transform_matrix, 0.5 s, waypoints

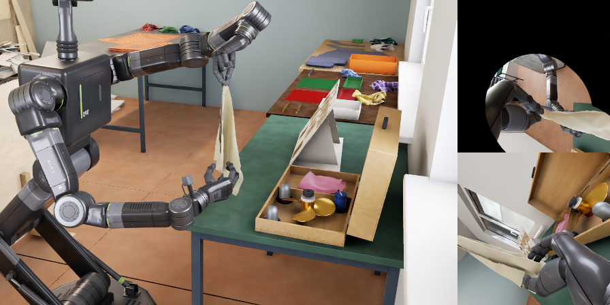R 529 -35 949, -25 93 27, 97 26 0, 30, tips 15 24 124, 24 69 125, 6 69 126, -10 40 66, -22 39 60. L 522 25 1201, 15 -32 -94, 80 60 -7, 0, tips 15 -43 125, 26 -49 125, 8 -50 126, -10 -43 56, -22 -42 51. Base. Camera 930 -1431 1556, -24 90 -36, 96 27 2
right matrix: 0.069 0.967 -0.246 0.529 -0.262 0.256 0.931 -0.035 0.963 0.000 0.271 0.949; gripper: 0.030; thumb: 0.015 0.024 0.124; index: 0.024 0.069 0.125; middle: 0.006 0.069 0.126; ring: -0.010 0.040 0.066; little: -0.022 0.039 0.060
left matrix: -0.585 0.797 0.151 0.522 0.735 0.600 -0.315 0.025 -0.342 -0.074 -0.937 1.201; gripper: 0.000; thumb: 0.015 -0.043 0.125; index: 0.026 -0.049 0.125; middle: 0.008 -0.050 0.126; ring: -0.010 -0.043 0.056; little: -0.022 -0.042 0.051
base: 0.000 0.000 0.000

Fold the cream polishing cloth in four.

right matrix: 0.070 0.967 -0.246 0.530 -0.262 0.256 0.931 -0.030 0.963 0.000 0.271 0.948; gripper: 0.022; thumb: 0.015 0.028 0.124; index: 0.024 0.064 0.125; middle: 0.006 0.064 0.126; ring: -0.010 0.040 0.067; little: -0.021 0.039 0.060
left matrix: -0.585 0.797 0.151 0.522 0.736 0.600 -0.315 0.025 -0.342 -0.073 -0.937 1.201; thumb: 0.017 -0.063 0.117; index: 0.021 -0.039 0.121; middle: 0.005 -0.040 0.120; little: -0.021 -0.041 0.051
